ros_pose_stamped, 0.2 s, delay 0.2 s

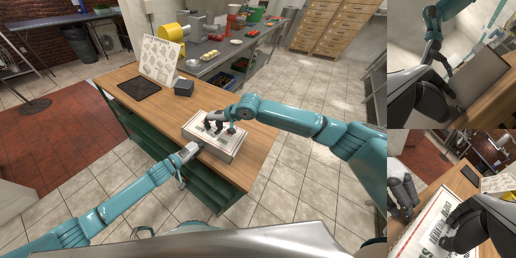R 504 -130 91, 2 1 -100, 73 69 2, 28, tips 14 26 124, 21 69 126, 4 68 125. L 436 -69 36, 46 -54 -71, -46 54 -71, 9, tips 15 -30 124, 15 -64 126, 6 -44 75. Base. Camera 120 -7 558, 65 -6 -76, -9 -100 0
right_pose: {position: {x: 0.5036, y: -0.1299, z: 0.0906}, orientation: {x: 0.395, y: 0.919, z: 0.009, w: 0.006}}
right_gripper: {position: 0.0276}
right_thumb: {thumb_x: 0.0139, thumb_y: 0.0259, thumb_z: 0.1243}
right_index: {index_x: 0.0211, index_y: 0.0685, index_z: 0.1256}
right_middle: {middle_x: 0.0042, middle_y: 0.0684, middle_z: 0.1254}
left_pose: {position: {x: 0.4356, y: -0.0691, z: 0.0361}, orientation: {x: -0.319, y: 0.867, z: -0.359, w: 0.132}}
left_gripper: {position: 0.0086}
left_thumb: {thumb_x: 0.0151, thumb_y: -0.0301, thumb_z: 0.1244}
left_index: {index_x: 0.0151, index_y: -0.0635, index_z: 0.1256}
left_middle: {middle_x: 0.0064, middle_y: -0.0438, middle_z: 0.0746}
base: {forward: 0.0000, left: 0.0000, turn_left: 0.000}

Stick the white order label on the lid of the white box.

right_pose: {position: {x: 0.4866, y: -0.1133, z: 0.0847}, orientation: {x: 0.396, y: 0.918, z: 0.009, w: 0.004}}
right_gripper: {position: 0.0295}
right_thumb: {thumb_x: 0.0186, thumb_y: 0.0239, thumb_z: 0.1246}
right_index: {index_x: 0.0212, index_y: 0.0679, index_z: 0.1258}
right_middle: {middle_x: 0.0042, middle_y: 0.0689, middle_z: 0.1251}
left_pose: {position: {x: 0.4359, y: -0.0690, z: 0.0361}, orientation: {x: -0.320, y: 0.867, z: -0.359, w: 0.132}}
left_gripper: {position: 0.0084}
left_thumb: {thumb_x: 0.0148, thumb_y: -0.0298, thumb_z: 0.1241}
left_index: {index_x: 0.0149, index_y: -0.0636, index_z: 0.1253}
left_middle: {middle_x: 0.0063, middle_y: -0.0437, middle_z: 0.0746}
